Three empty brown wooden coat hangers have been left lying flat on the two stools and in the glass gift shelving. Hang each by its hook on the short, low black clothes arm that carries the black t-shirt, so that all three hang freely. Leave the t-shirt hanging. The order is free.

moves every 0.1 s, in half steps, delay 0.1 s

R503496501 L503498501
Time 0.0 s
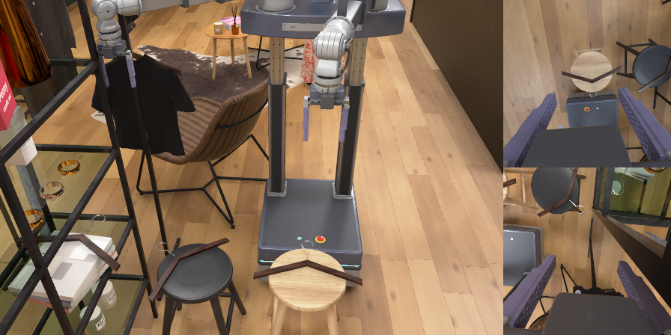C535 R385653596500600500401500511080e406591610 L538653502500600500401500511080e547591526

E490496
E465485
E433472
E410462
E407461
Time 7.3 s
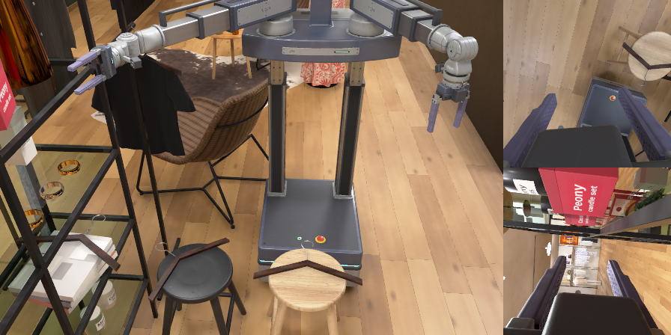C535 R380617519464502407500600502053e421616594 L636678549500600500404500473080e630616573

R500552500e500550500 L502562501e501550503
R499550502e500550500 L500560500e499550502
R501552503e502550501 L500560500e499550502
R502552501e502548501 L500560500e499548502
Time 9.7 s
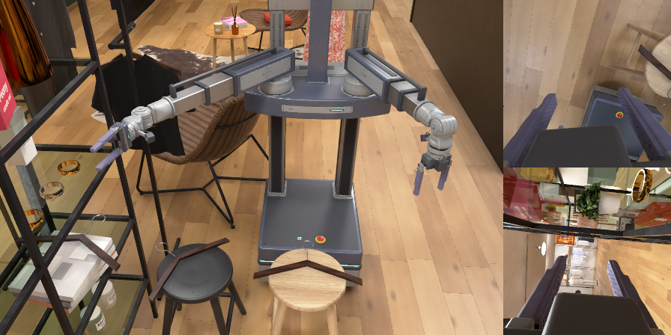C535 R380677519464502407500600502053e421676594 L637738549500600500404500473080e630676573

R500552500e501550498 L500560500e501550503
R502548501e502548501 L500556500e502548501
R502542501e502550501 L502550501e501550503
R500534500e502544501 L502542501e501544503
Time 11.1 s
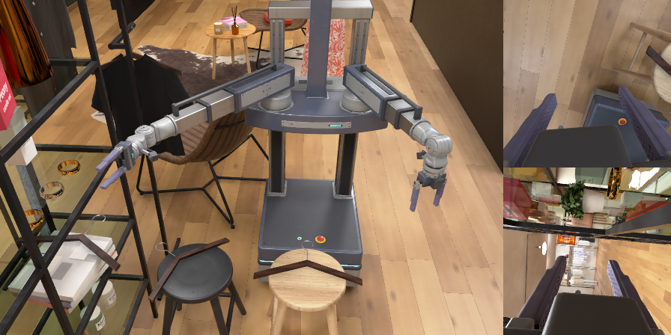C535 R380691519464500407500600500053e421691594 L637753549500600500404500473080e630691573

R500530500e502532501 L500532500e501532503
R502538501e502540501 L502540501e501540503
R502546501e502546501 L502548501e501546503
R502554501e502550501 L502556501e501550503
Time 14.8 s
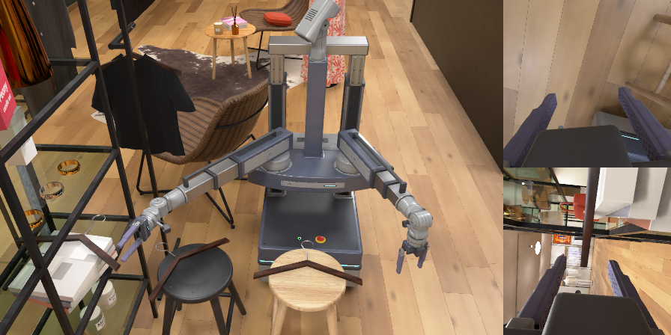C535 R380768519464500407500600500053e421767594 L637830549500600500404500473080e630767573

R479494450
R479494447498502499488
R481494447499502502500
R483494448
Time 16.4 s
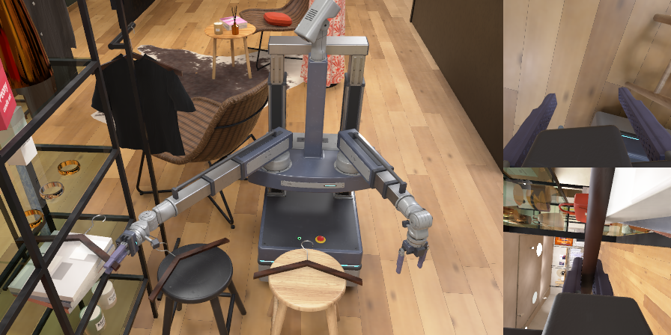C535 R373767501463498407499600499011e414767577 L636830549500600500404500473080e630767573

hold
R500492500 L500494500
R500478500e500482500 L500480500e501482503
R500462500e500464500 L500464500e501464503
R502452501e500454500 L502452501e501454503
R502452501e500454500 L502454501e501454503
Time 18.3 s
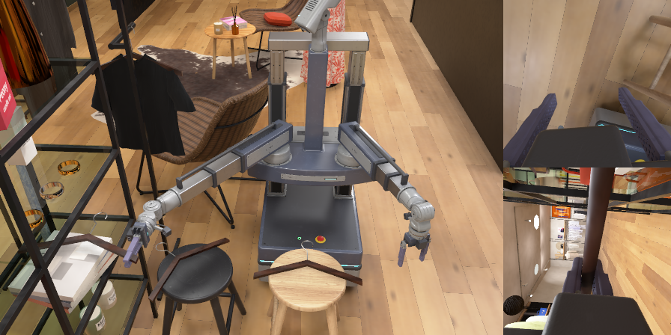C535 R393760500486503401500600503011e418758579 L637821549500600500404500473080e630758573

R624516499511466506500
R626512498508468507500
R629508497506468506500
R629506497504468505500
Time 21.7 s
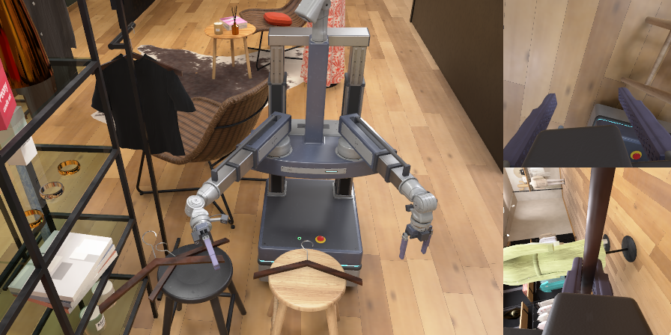C535 R461761497534524409509595528011e453744575 L636808549500600500404500473080e630744573

R500438500e499452502 L500436500e501452503
R499442502e499452502 L500436500e501452503
R501446503e500452500 L500438500e501452503
R501442503e500450500 L500434500e501450503
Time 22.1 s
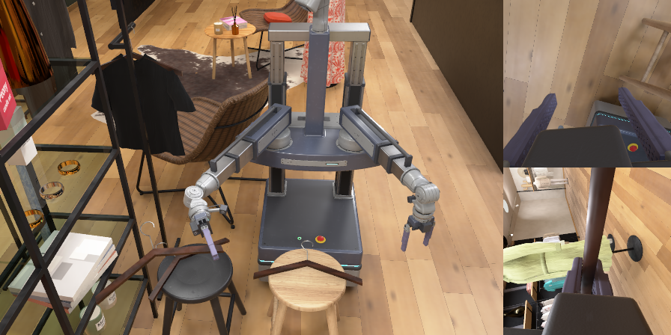C535 R461751497534523409509596527011e453737576 L636799549500600500404500473080e630737573

R500442500e500450500 L500436500e501450503
R500444500e498450499 L500436500e501450503
R500446500e498452499 L501436503e501452503
R502444501e500452500 L501436503e501452503
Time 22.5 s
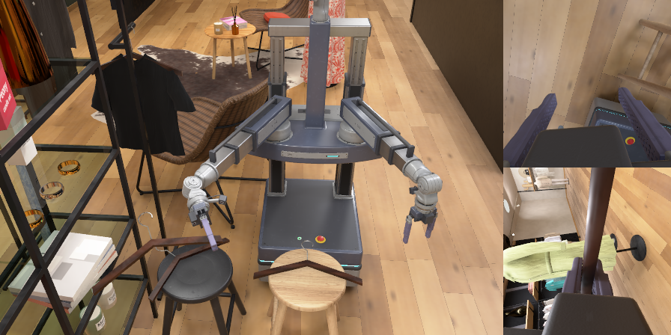C535 R461740497534523409509596527011e453724576 L636788549500600500404500473080e630724573

R500442500e500450500 L500436500e501450503
R500442500e500450500 L500436500e500450500
R500442500e498450499 L500434500e501450503
R499442502e500450500 L500434500e501450503
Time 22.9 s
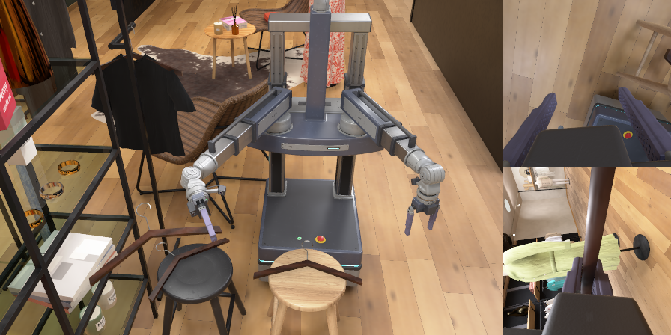C535 R461731497534523409509596527011e453717576 L637779549500600500404500473080e630717573

R499444502e500450500 L500436500e501450503
R500446500e500452500 L500436500e501452503
R502444501e500452500 L499436502e501452503
R502444501e500452500 L500436500e501452503
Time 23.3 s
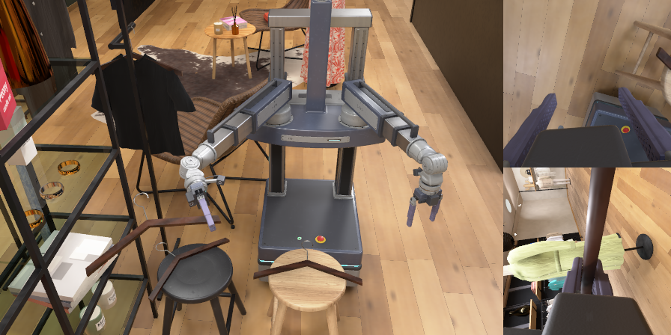C535 R461721497534523409509596527011e453706576 L637769549500600500404500473080e630706573

R499442502e500452500 L500436500e501452503
R500442500e498450499 L500434500e501450503
R500444500e500452500 L501436503e501452503
R502444501e500452500 L501436503e501452503
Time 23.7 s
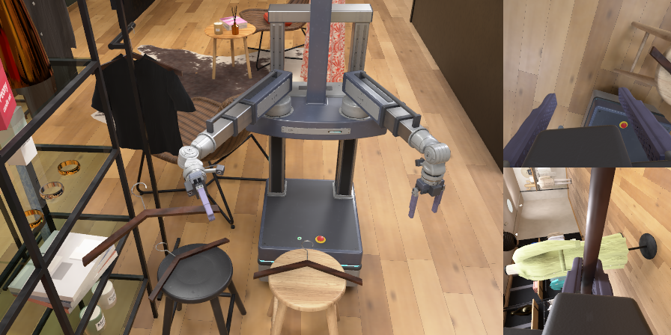C535 R461710497534522409509596527011e453694576 L636758549500600500404500473080e630694573

R500444500e500450500 L500436500e501450503
R500444500e500452500 L500436500e500452500
R500442500e500450500 L500434500e502450501
R501446503e500452500 L500438500e501452503
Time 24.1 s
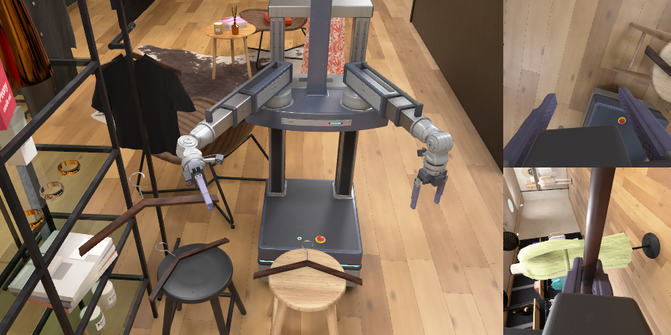C535 R461700497534523409509596527011e453684576 L636748549500600500404500473080e630684573

R501444503e499452502 L500436500e501452503
R499446502e500452500 L500438500e501452503
R500442500e498450499 L500434500e501450503
R500444500e498450499 L500436500e501450503
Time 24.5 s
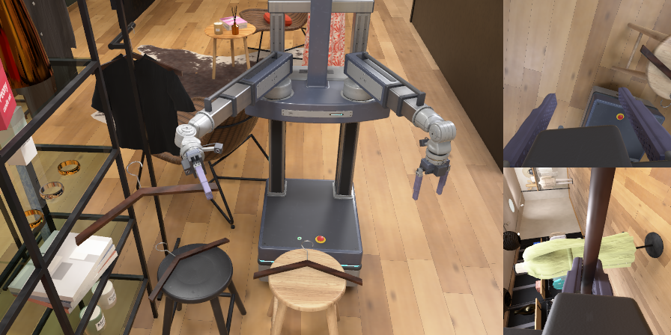C535 R461691497534523409509596527011e453677576 L636739549500600500404500473080e630677573

R500444500e500450500 L499436502e501450503
R500446500e500452500 L501438503e501452503
R500450500e500450500 L502442501e501450503
R501456503e501452498 L502450501e502452501
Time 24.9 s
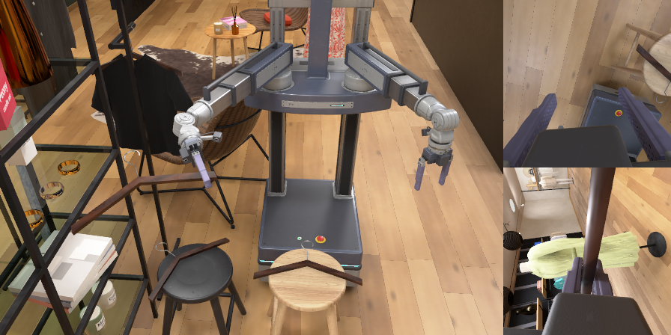C535 R461681497534523409509596527011e453667576 L636729549500600500404500473080e630667573

R501466503e500462500 L500460500e501462503
R502474501e500474500 L500474500e499474502
R500484500e498486499 L500484500e499486502
R500490500
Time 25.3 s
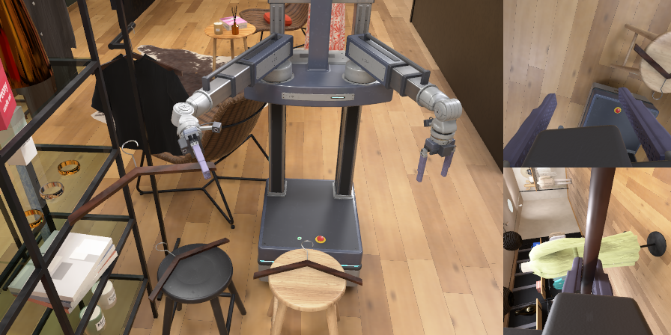C535 R461674497534524409509595529011e453658575 L637721549500600500404500473080e630658573

L499496502
hold
hold
hold
R499502527505502496500
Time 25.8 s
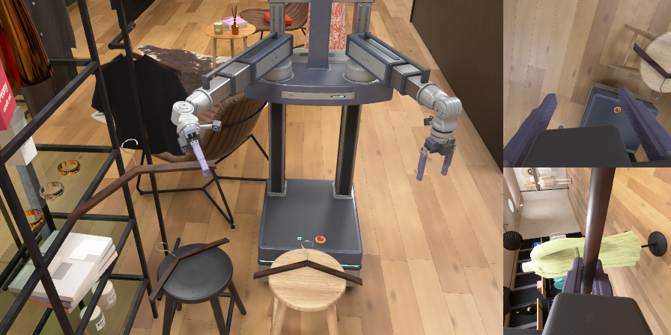C535 R461673497534524409509595528011e453658575 L636721549500600500404500473080e630658573

R497510555510504490500
R496518587517506486500
R497526601522506485500
R499534611527504483500
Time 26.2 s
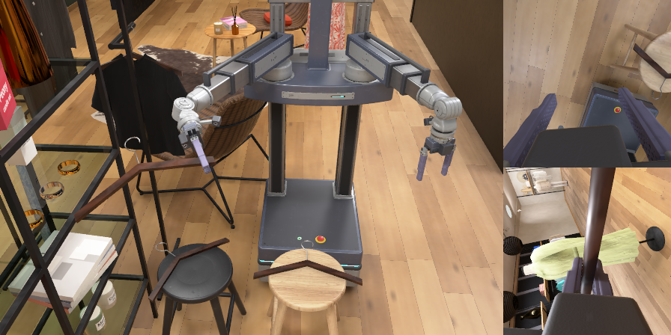C535 R461675506533527410516593534011e453658584 L636721549500600500404500473080e630658573

R499540615530504482500
R501546616532504483500
R502550617535504485500
R502554617537504486500
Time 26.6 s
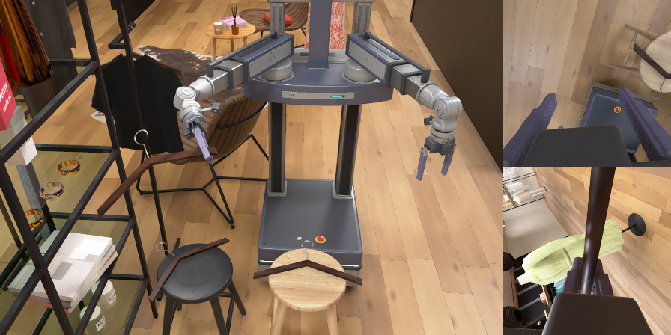C535 R460684531535541416530580551011e454658605 L636721550500600500404500473080e630658573

R501554616539504487500
R500552614539504487500
R498550613539504487500
R497548610539506487500
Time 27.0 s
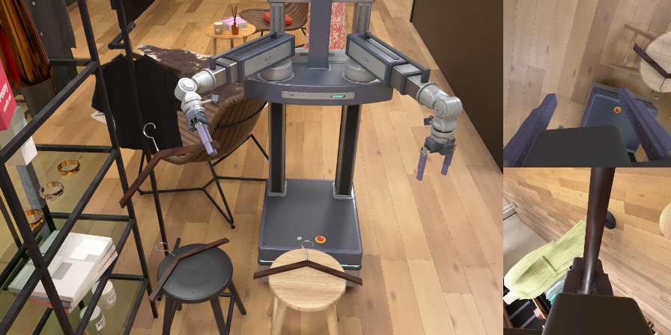C535 R461693551537555425539564566011e454658616 L636721550500600500404500473080e630658573

R496546607540508490500
R496540600537508491500
R493534596535508490500
R490530597535510490500
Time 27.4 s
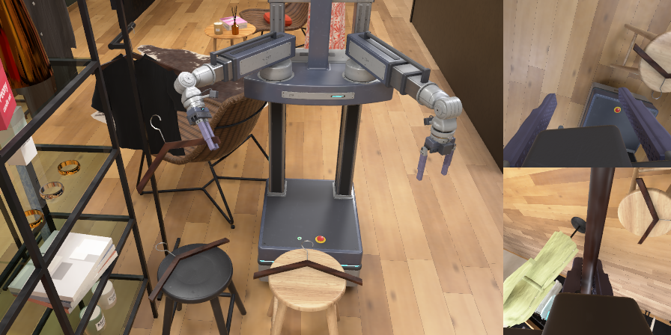C535 R460701571539569439548542577011e454658627 L636721550500600500404500473080e630658573

R488528598535512490500
R486524597533514490500
R479522598533516490500
R472520598529516493500
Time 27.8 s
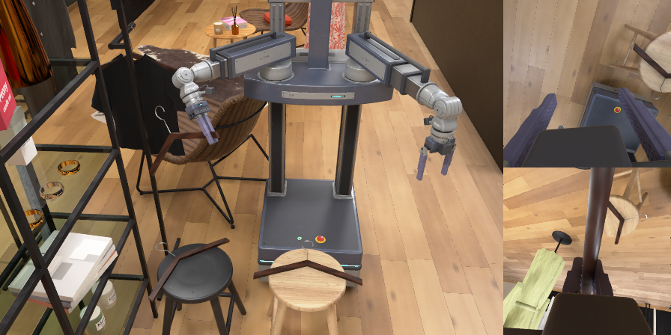C535 R458707593541578453558517579011e452658638 L636721550500600500404500473080e630658573

R463518598528514495500
R456516594522512501500
R451518585519508506500
R450520580516502513500
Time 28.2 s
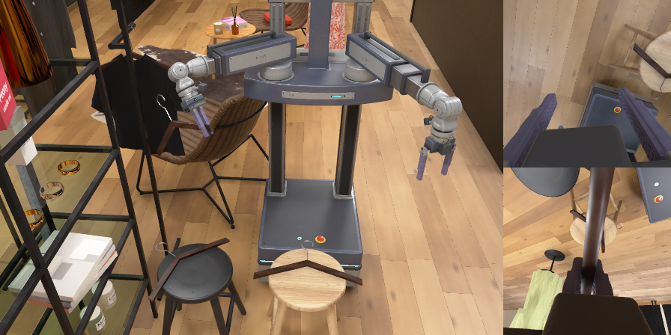C535 R450710612539584463566502575011e447658648 L636720550500600500404500473080e630658573

R447520581516496516500
R449522581515488519500
R449522581515484522500
R453520582515480522500
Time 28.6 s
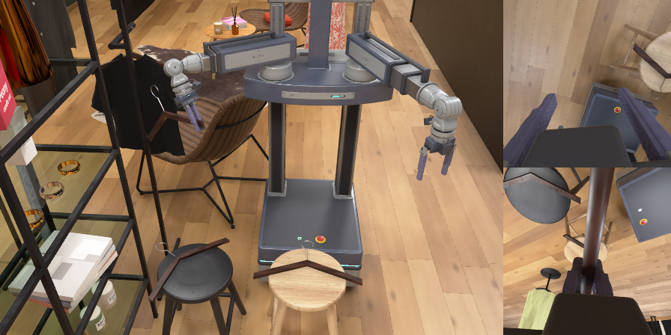C535 R442714626533590471564501576011e444658654 L636720550500600500404500473080e630658573

R456518581516480520500
R455514583516478518500
R452510581515476515500
R446508578513474514500
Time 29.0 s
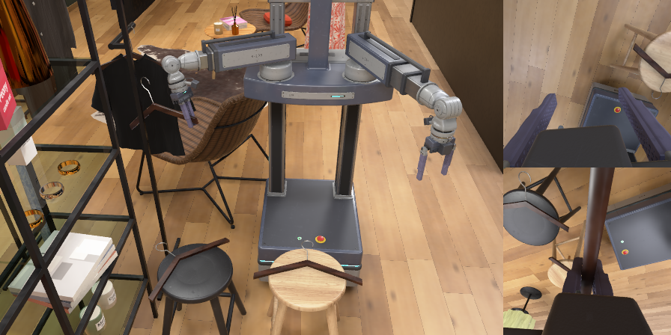C535 R432718644523596485552501586011e440658661 L636720550500600500404500473080e630658573

R443506576509474512500
R439504574506474510500
R438502573504474509500
R437502575503474511500
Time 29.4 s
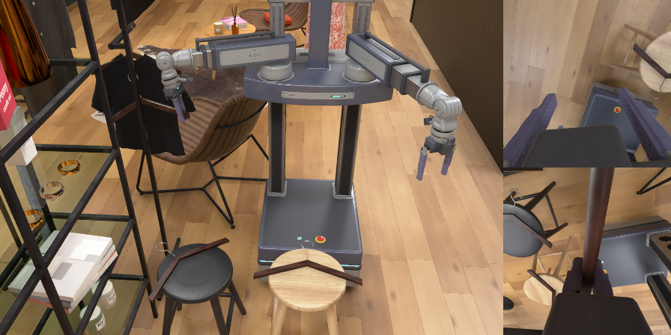C535 R420719658519598493535500594011e432658669 L636720550500600500404500473080e630658573

R438502576501476510500
R441500575501476510500
R447500572502478508500
R459500562501482507500
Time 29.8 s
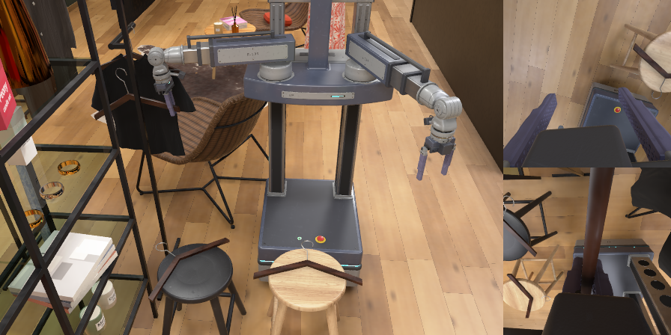C535 R410720672515599496521501598011e425658676 L636720550500600500404500473080e630658573

R471500550501488507500
R483498527500494504500
R494498511501498503500
hold
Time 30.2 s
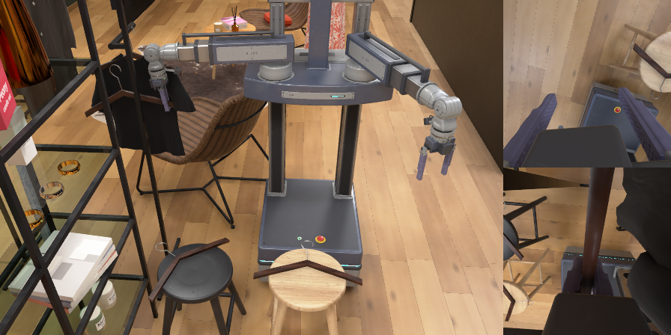C535 R403720682512599497512502599011e421658683 L636720550500600500404500473080e630658573

hold
hold
R501494498 L501496498
R501486498e498488499 L501486498e502488501
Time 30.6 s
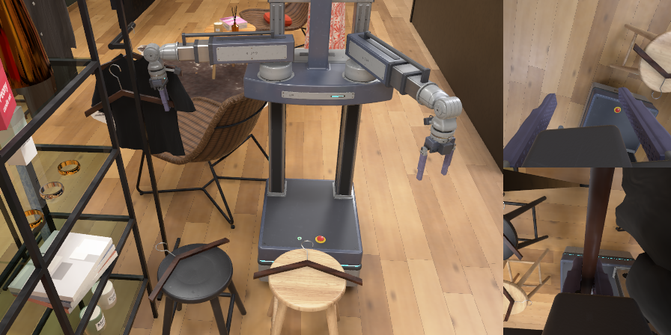C535 R403720682512599497511501599011e421658684 L636720550500600500404500473080e630658573

R500470500e498474499 L501472498e502474501
R500456500e498460499 L502458501e501460503
R500444500e496452500 L502444501e501452503
R500434500e494450499 L500436500e501450503
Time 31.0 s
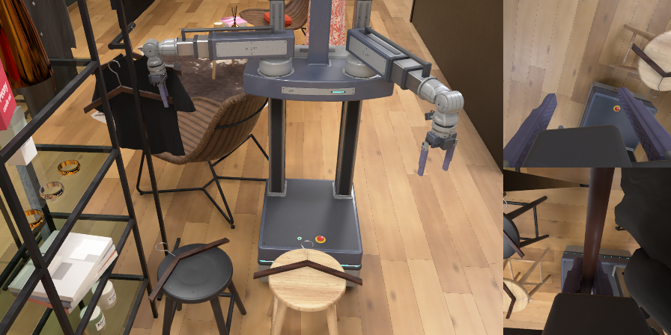C535 R403713682512599497511501599011e421651683 L637713550500600500404500473080e630651573

R500434500e494450499 L501436498e499450502
R500436500e496450500 L501438498e501450503
R501436498e498450499 L500436500e501450503
R501434498e498450499 L500436500e501450503
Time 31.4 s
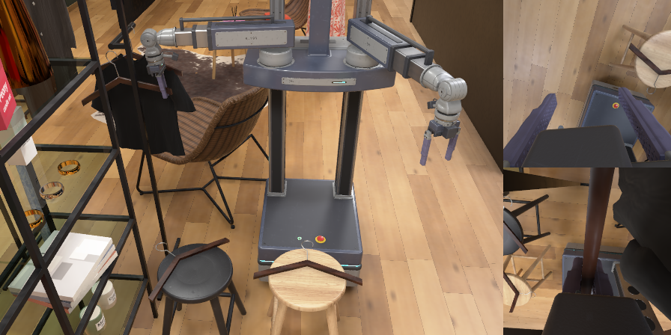C535 R403703682513599497511501599011e420641684 L637703550500600500404500473080e630641573

R501434498e498450499 L500436500e501450503
R500434500e496450498 L501436498e502450501
R500436500e498452499 L501436498e501452503
R500436500e498450499 L501438498e501450503
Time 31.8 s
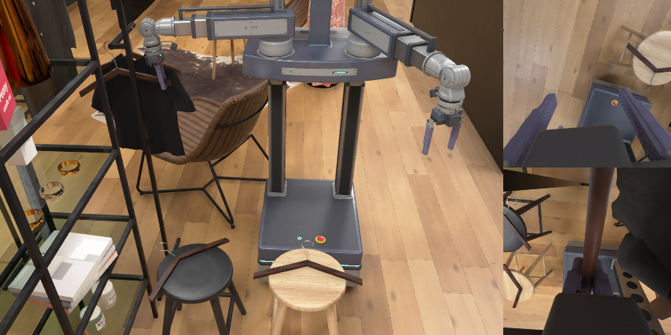C535 R403694682513599497511501599011e420633684 L636695550500600500404500473080e630633573

R500444500e501450498 L500446500e501450503
R500458500e501460498 L500460500e501460503
L500478500
R501494498
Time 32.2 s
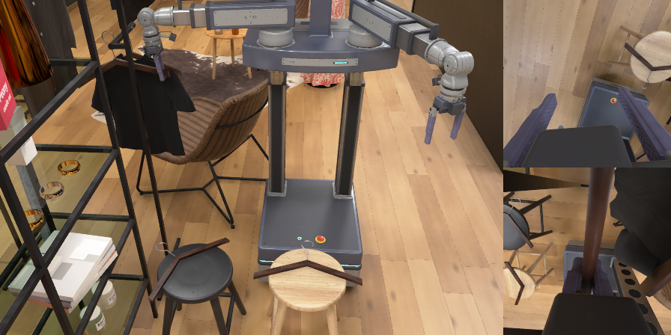C535 R403685682512599497511501599011e421624684 L636686550500600500404500473080e630624573

hold
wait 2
R493500508501500507500
R487500516500500513500
R486500522499500518500
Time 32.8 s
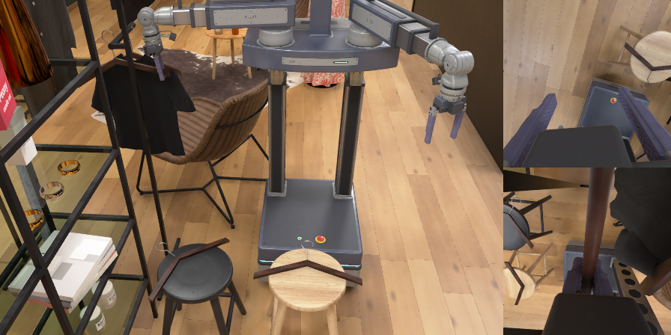C535 R402686682510599497511502599011e422623685 L636686550500600500404500473080e630623573

R489500524501500519500
R497498526503500515500
R508498527504502514500
R519498524503502506500
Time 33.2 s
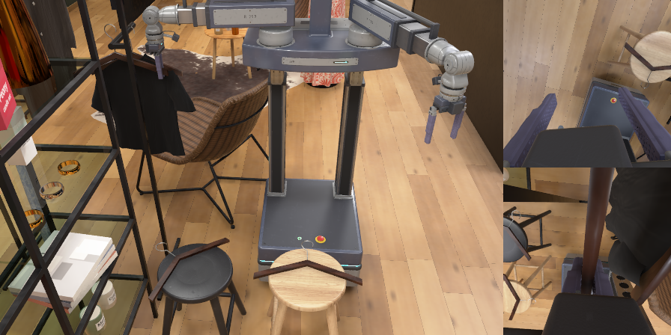C535 R401686687500600498511502599011e426623687 L636686550500600500404500473080e630623573

R529498518502502501500
R532498508498502495500
R534498505498500492500
R531498501499500490500
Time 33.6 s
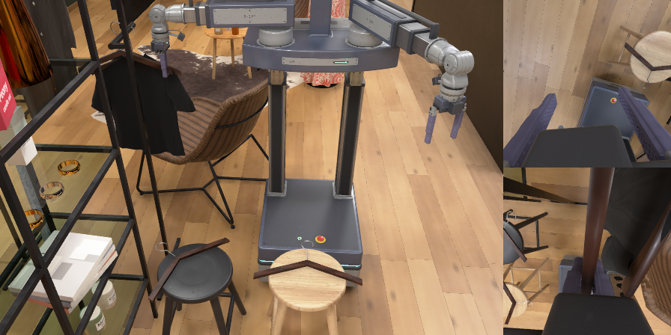C535 R406686690500600498513502599011e431623690 L636686550500600500404500473080e630623573

R530498498500500491500
R530496496500500491500
R530496496499500490500
R527496496497500489500
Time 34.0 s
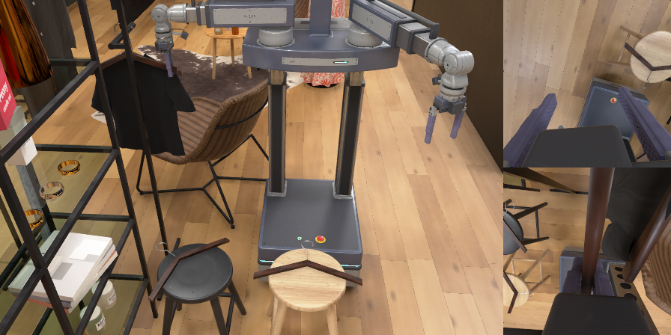C535 R411686690505600498513502599011e433623690 L636686550500600500404500473080e630623573

R522496498499500490500
R522496498500498491500
R520496497500500491500
R519494499499500493500
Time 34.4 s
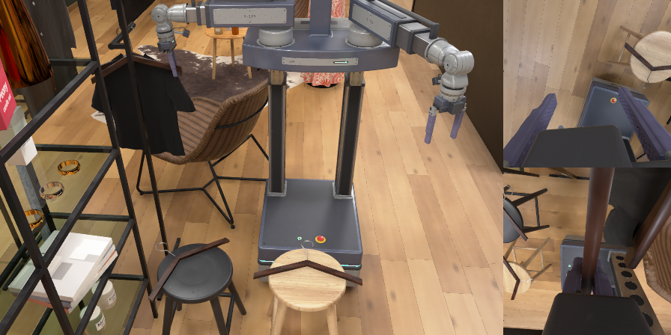C535 R416685690513599497512502599011e433623690 L636686550500600500404500473080e630623573

R517494498499500493500
R512496500
hold
hold
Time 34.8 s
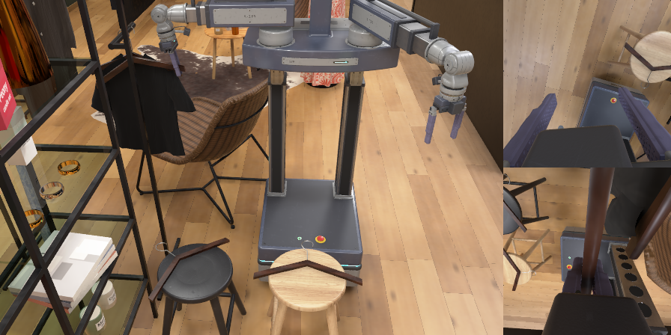C535 R419685690519598496512501599011e432623690 L636686550500600500404500473080e630623573

hold
R500498500500500500522
hold
hold
hold
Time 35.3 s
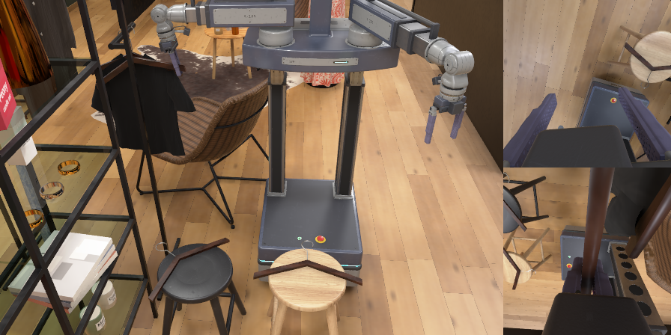C535 R419685690519598496512501599011e432623690 L636686550500600500404500473080e630623573

hold
hold
hold
hold
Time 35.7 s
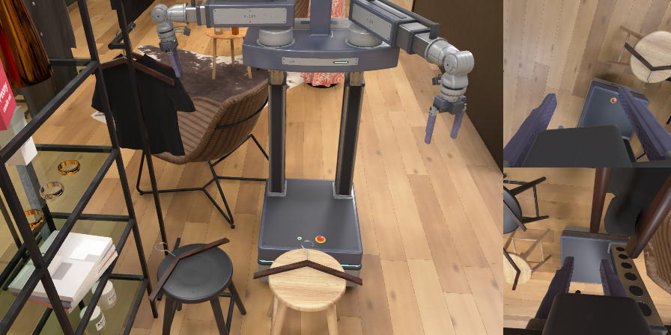C535 R419685690519598496512501599033e432623690 L636686550500600500404500473080e630623573

hold
hold
hold
hold
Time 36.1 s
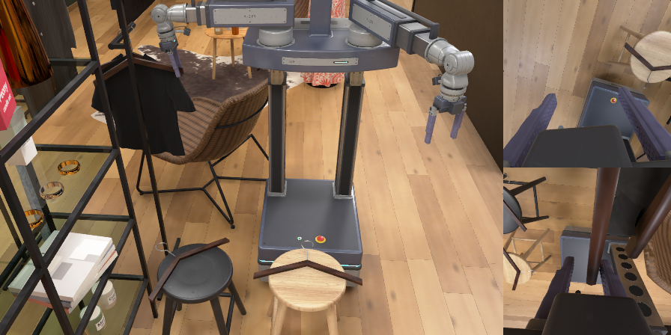C535 R419685690519598496512501599033e432623690 L636686550500600500404500473080e630623573

R501498498
hold
hold
R525496495499500493500
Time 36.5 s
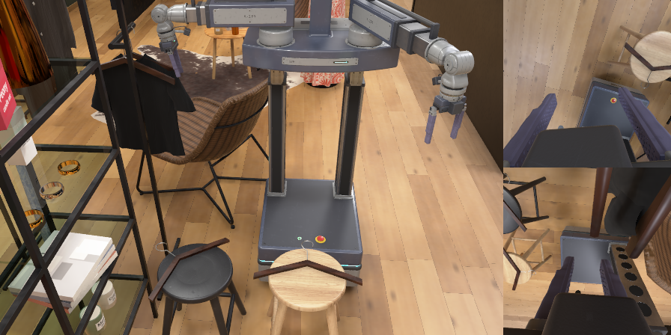C535 R419685690519598496512501599033e432623690 L636686550500600500404500473080e630623573

R551492489501500485500
R567488482502498480500
R563488473505496482506
R535494448508492493500
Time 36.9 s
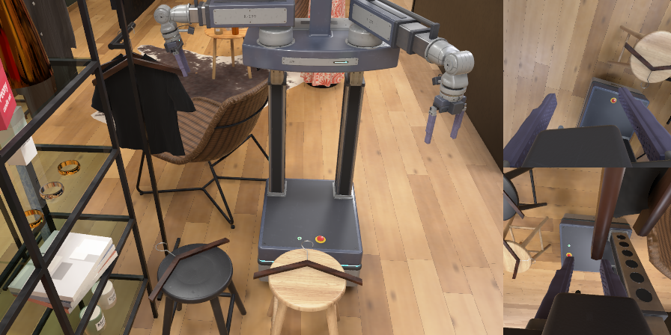C535 R428683687528596497512500599033e435623688 L636686550500600500404500473080e630623573

R504502425511488504517
R480506403512486516500
R471508393509484521520
R474508384507484524500
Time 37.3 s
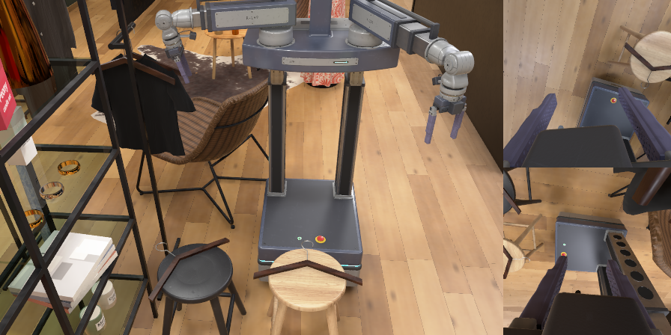C535 R429684672524597507504492600054e439623675 L636686550500600500404500473080e630623573

R480506382505484525500
R488504380502482526500
R495504379498482524500
R503502377496482525500
